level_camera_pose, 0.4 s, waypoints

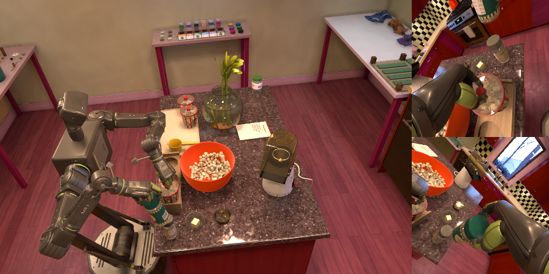R -293 1016 786, 21 98 0, 95 -20 25, 57, tips 15 10 124, 24 82 126, 6 82 126, -10 43 56, -22 41 51. L -278 1207 1014, -1 100 -1, -65 1 76, 9, tips 14 -29 124, 15 -62 125, 6 -46 63, -11 -43 56, -22 -42 50. Base. Camera 2267, -5 66 75, 100 7 0
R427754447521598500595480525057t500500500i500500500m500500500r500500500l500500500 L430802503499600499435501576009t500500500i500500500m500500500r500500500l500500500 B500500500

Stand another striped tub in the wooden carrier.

R427754446521598500595480525041t502533493i497484498m500483496r499500500 L431802503499600499435500576000t502480493i504520493l500501501
